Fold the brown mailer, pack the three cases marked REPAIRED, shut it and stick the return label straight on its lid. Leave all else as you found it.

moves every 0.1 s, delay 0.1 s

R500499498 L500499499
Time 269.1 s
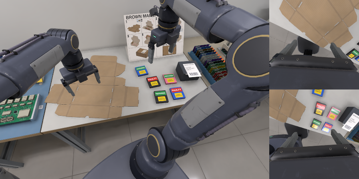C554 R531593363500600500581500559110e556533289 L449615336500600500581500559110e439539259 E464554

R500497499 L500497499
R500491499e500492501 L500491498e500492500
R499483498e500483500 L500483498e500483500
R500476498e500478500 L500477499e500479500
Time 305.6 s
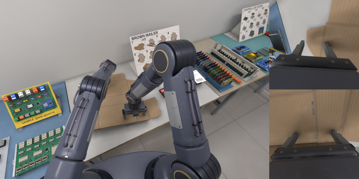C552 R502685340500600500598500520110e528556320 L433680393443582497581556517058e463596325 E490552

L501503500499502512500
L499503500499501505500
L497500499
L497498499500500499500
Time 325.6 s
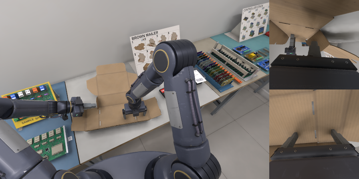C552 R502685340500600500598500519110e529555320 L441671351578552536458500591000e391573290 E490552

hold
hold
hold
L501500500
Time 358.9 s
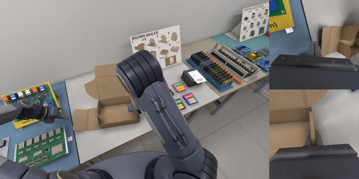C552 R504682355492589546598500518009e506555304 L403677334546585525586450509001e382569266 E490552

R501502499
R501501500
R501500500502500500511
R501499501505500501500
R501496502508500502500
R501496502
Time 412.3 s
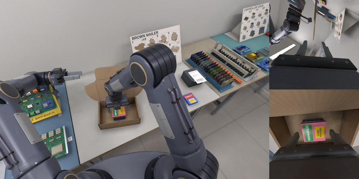C552 R478671343500600500599500517100e514553308 L430623370599500517485538591044e399579301 E490552

R510456496
R507474497500500500494
R503491499
R501499499500500500494
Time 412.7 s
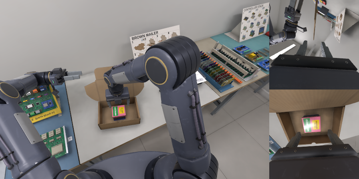C552 R481656343500600500599500517088e522544302 L430623370599500517485538591044e399579301 E490552

hold
R501500499500500500494
hold
R501500500500500500494
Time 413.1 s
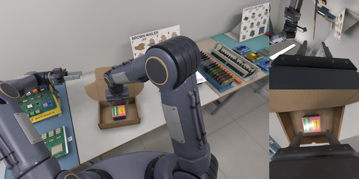C552 R481656343500600500599500517076e522544302 L430623370599500517485538591044e399579301 E490552

hold
R501499499500500500494
hold
R501499499500500500494
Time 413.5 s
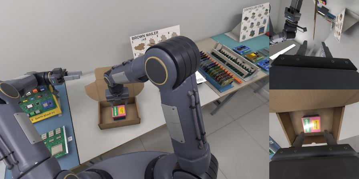C552 R481656343500600500599500517064e522544302 L430623370599500517485538591044e399579301 E490552

R504498500500501501500
R512496503499503502494
R522493506498505503500e523496507
R531490508497507504494e534495508
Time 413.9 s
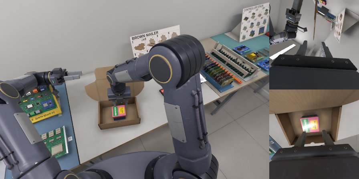C552 R484655344498600499599502514052e524544302 L430623370599500517485538591044e399579301 E490552

R539487509497509505500e542494506
R545485508497510506494e549494502
R548485506498510506500e550494497
R550485505498511505500e547495492
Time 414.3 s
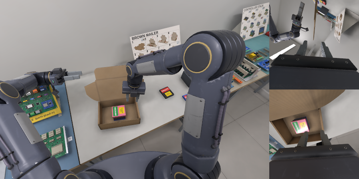C552 R501650348490599495599510500040e542541304 L430623370599500517485538591044e399579301 E490552

R548485502499510504500e543496487
R542488499500509502500e534497485
R534490498500507501500e526497486
R525493498500505501497e518498490
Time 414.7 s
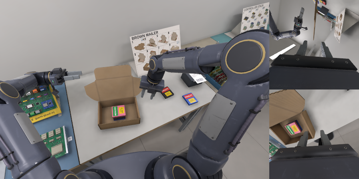C552 R520644349484599496598515485040e561539298 L430623370599500517485538591044e399579301 E490552

R514496498500503501500
hold
R501499499
hold
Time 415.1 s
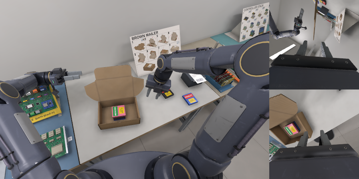C552 R525643349483598497597517482037e566538295 L430623370599500517485538591044e399579301 E490552

hold
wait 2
R499497507495509499500
R498494516489518499500
R496493522485524499500
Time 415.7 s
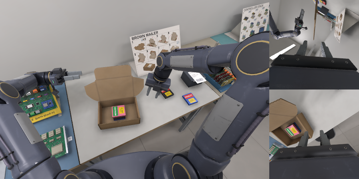C552 R525642351483598493595514473037e565538296 L430623370599500517485538591044e399579301 E490552

R496492524483527499500
R495490525482530499500
R494489527481532499500
R493490529481532499500
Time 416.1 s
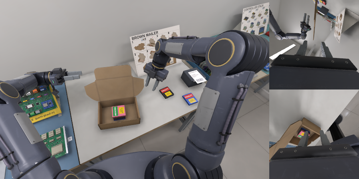C552 R523638362478595476575500434037e559544308 L430623370599500517484538591044e399579301 E490552

R493489530480533499500 L503499499
R493489530480532499500 L512499501
R493491527482530500500 L523499502
R489501519485526500500 L528499503501500500500
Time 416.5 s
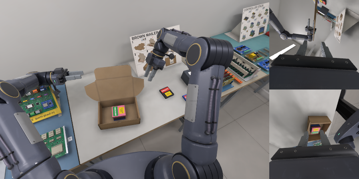C552 R519634375465586462536475410037e554556322 L433623371599500517484538591044e400578301 E490552

R486512508489519500500 L528499502
R486518497494509500500 L527499502
R489519491499503500463 L526499502501500501460
R491516491 L523499502501500501460
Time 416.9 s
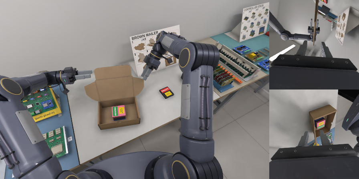C552 R514639377456580459515461409037e551563329 L445623372599500517484537591044e403575302 E490552

R494511493 L515499502500500500460
R496506496 L508499501500500500461
L503500499
hold
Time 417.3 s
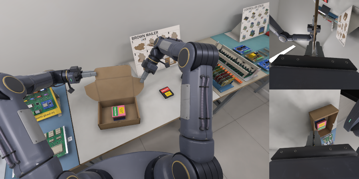C552 R511643375456580460514462409003e550563328 L451623373599501517484537592004e406574303 E490552

hold
R500499499500500500500
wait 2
L501499495511500502500e502499501
L502498491523500504500
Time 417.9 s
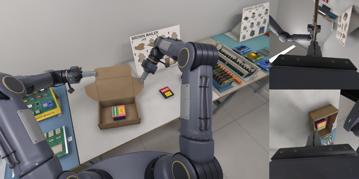C552 R511643375456580460514462409002e550563329 L451623373599501517484537592002e406574303 E490552

L503498486537500506500
L503500481548501508500
L503504480554501509500
L503508481556501509500
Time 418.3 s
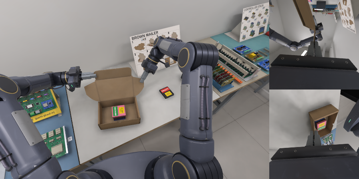C552 R511643375456580460515462408002e550563329 L452622368599501517483487598002e404571299 E490552

L503513483557501509500
L502515485556501509500
L502518488556501509500e489511499
L501519492555501509500e490514502
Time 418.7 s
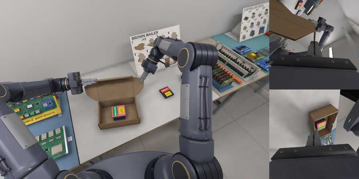C552 R511643375456580459514462409002e550563329 L453627361599501517491417555002e399571295 E490552

L501520496555501509500
L500520500553501509500
L499517503549501508500
L499514504543501508500
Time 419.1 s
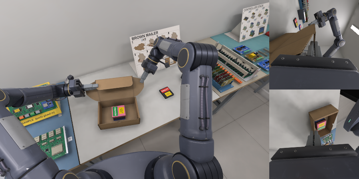C552 R511644375456580459514462409002e550563329 L453635360599500517504402478002e394578295 E490552

L499510504533500506500
L500506503521500504500
L500499498497500500500
L501492494473500496528
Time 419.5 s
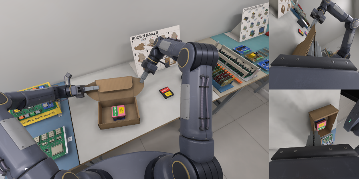C552 R511644375456580460515462409002e550563329 L453640362599500517511425435002e391584296 E490552

L502486492458500494500
L501483493452501492500e513481501
L501481496449501492500
L501481500450500492500
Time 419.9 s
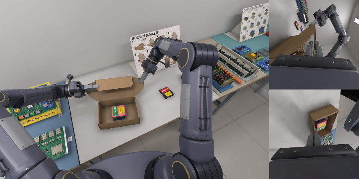C552 R511644375456580460514462409002e550563329 L453635360599500517503402482016e394578295 E490552

L500483502456500493500
L498486503463500494500
L489491501475500496500
L478495498487499498500
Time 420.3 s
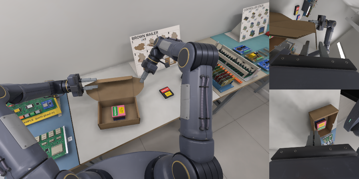C552 R511643375456580460514462409002e550563329 L453628360599501516493412547030e399572295 E490552

L468498496492499501500
L463500495491498503500
L471502499484496509500
L481503503476494515508
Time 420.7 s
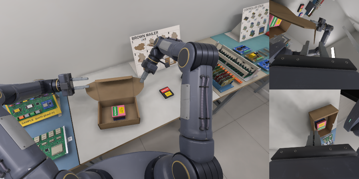C552 R511643375456580460514462409002e550563328 L440627359598504518492422562030e397571293 E490552

L490503506471492518500
L493504506469491520500
L494504506467491521500
L494504505467491521500
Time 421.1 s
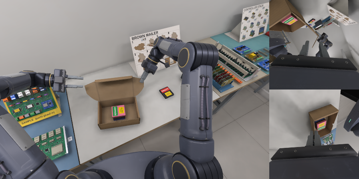C552 R511643375456580460514462408002e550563329 L433629362591537520500453588038e404561291 E490552

L494503504467491521500
L495503503468491520500
L495502503469491519500
L495501502471491518500
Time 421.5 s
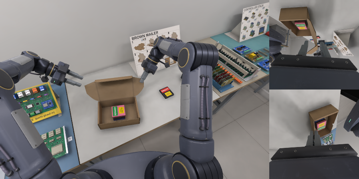C552 R511643375456580460514462408002e550563329 L430631364573568504495500600038e416557296 E490552

L496500501475493516500
L497500500479494514500
L498500499487496508500
hold
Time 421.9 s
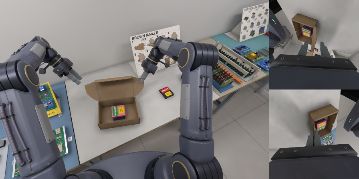C552 R511643375456580460514462409002e550563328 L428631365555581482479535592038e424563305 E490552

L500499498500500500500
hold
L501501499
L506510499500504498500
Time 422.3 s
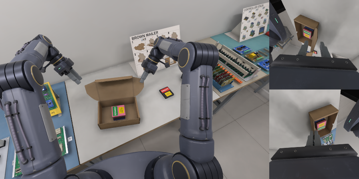C552 R511643375456580460514462408002e550563328 L428631365554582479478538590038e425564306 E490552

L512519499501508497500
L514523499501509496500
L514522498501509496462
L512518497e506510509
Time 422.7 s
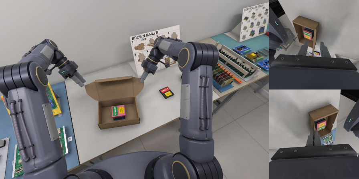C552 R511643375456580460514462409002e550563328 L432638365555580474488538592038e425567309 E490552

L509511496
L505505496500501500500
hold
L500499499500500500500
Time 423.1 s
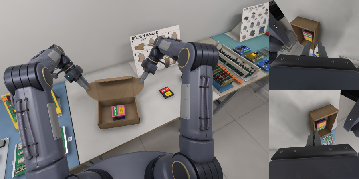C552 R511643375456580460514462408002e550563328 L436644364555579472493538592017e427569310 E490552

hold
hold
hold
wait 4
R501497493506508498500 L501495493505491504500
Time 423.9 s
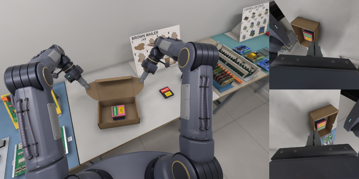C552 R511643375456580460514462409002e550563328 L436644364555579472493538592002e427569310 E490552

R501494488511517496500 L502493486510482508500
R501494484514523495500 L504492482512476509500
R499495486514527495500 L505494485511472508500
R497497488513531495500 L507496488511468508500
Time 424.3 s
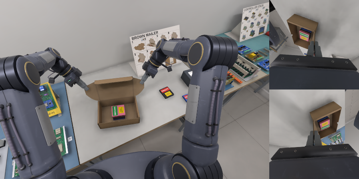C552 R511642372453586481493475404002e553550317 L437642360550586494469525592002e430553298 E490552

R495498489513533496500 L508497489512465507500
R492500491513535498500 L510499491513463505500
R490502493513536499500 L512501494513462503500
R488505496513535501500 L513503499513463501500
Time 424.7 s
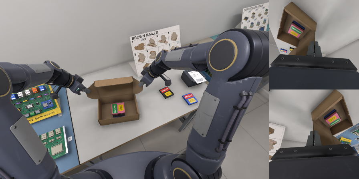C552 R509641367458589521447494416002e554538299 L440641356533589532425505566002e434538279 E490552

R486506499512535503500 L513504503514463500500
R485507502511532505500 L512505505514466498500
R485507505512529506500 L511507507514468497500
R487509506514525508500e468509508 L509508508515472497500e485512523
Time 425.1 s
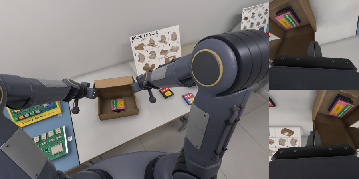C552 R504643367475580555411504454002e538535290 L445643356506580560401495516002e440535272 E490552

R490511506516521508500e483513524 L507510509518476497500e494517534
R495512507517514507500e491518535 L505512509519485498500
R498512508517506505500e492522539 L502512508518494500500
R499513508518502504500e490528541 L499512508518498502500
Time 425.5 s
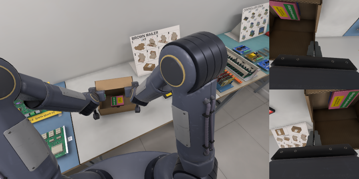C552 R500648369487563577401500483002e528540298 L448648359485563577402499481002e436541285 E490552

R499514507518501503500e486534541 L499513508518499502500e499535543
R499514507518501503500e483540541 L499514507519499502500e495543544
R498515507519500503500e482545540 L498514506519499503500e493549544
R499515506518500503500e487550540 L499514504518500503500e493554540
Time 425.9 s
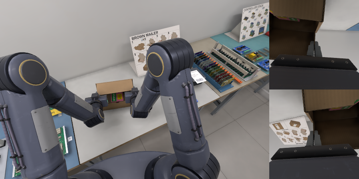C552 R499654372485540590401498484002e523554315 L448654363482540590402501480002e435556303 E490552

R500514504517500503500e493552537 L500514503518500503500e493554534
R500512502515500503500e496547529 L500512502515500502500e494549526
R500509501511500502500e497536519 L500509500511500501500e495536516
R500503500506501501500e499518509 L500503499506500501500
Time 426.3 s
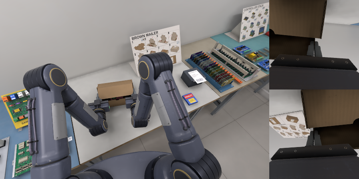C552 R499660374483516597401498483002e519574329 L448660364480516597402502480002e433578317 E490552

hold
L500499499
hold
L500500499500500499518
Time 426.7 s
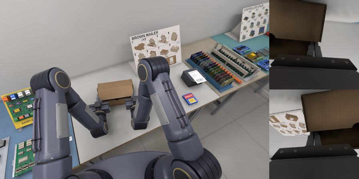C552 R498661374483511598401497483002e519579332 L448661364480511597402502480002e432582319 E490552

hold
hold
hold
hold
hold
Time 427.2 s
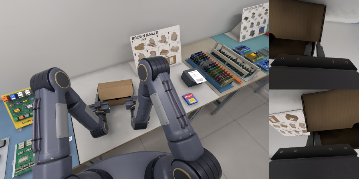C552 R499661374484511598401498484002e519579332 L448661364480511597402502480020e432582319 E490552

L501499498
L502498490e493505500
L504497480e485509500
L503495473499502501500e479509498
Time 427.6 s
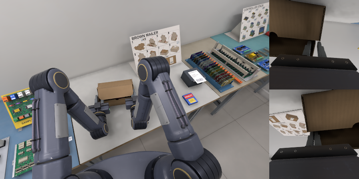C552 R498661374484511598401498484002e519579332 L448661361480511597402503480020e431583319 E490552

L500493473497505501480e470504492
R500500499 L490488482492513500500e452477471
L479484490487521501500e440447443
R500499499 L480480494484525503500e454428425
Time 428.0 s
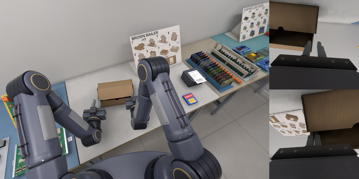C552 R498662374484511598401498484002e518579332 L446657353493519598400501493020e417582314 E490552

L490479499482525504500e482428422
L498480503483523505500
L501483505485518506500
L504486507488513505500
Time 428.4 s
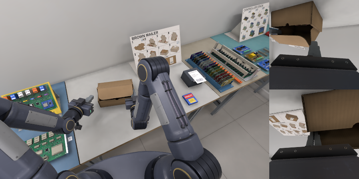C552 R498661374484511598401498484002e519579332 L442649353524542587404498527000e406554283 E490552

L508487508490512504500e497490477
L509489507491511504500e482502479
L509490506491511504500e470514480
L510489508491512504500
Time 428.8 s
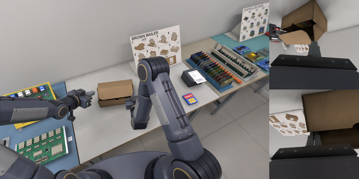C552 R498661374484511598401498484002e519579332 L445644357535556575410497544000e404548271 E490552

L514489514490513506500e462534498
L518488517490515507500e473533513
L521490518489516506500e489525525
L530498524490517506500e506520543
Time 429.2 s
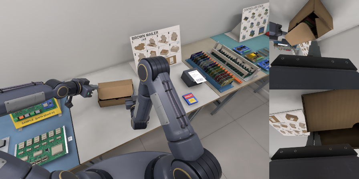C552 R499661374484511598401498484002e519579332 L451639363543570557421498562000e390560269 E490552

L540509532491518507500
L539515531493515508500
R501500499501500501518 L530515522495511506500
L518512508497506503500
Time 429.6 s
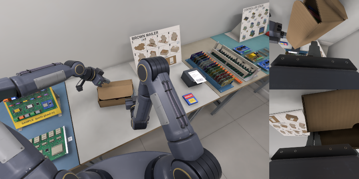C552 R498662374484511598401498484002e519579331 L466643376547581537439500579000e396570290 E490552

R501499498 L507512496
R502497486e507503504 L502508493
R505496471e515508510
R506494460500499500500e519515513
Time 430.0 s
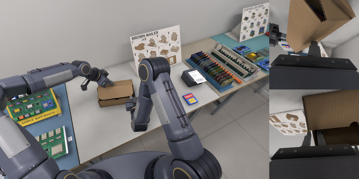C552 R499661370484510598401497484020e520580333 L469647376547582534441500581000e399573296 E490552

R504492454500497500480e514518512 L500500499500500501500
R487484462500485499500e513499504
R465474478499472498500e528473496
R457470487499467498500e544462492
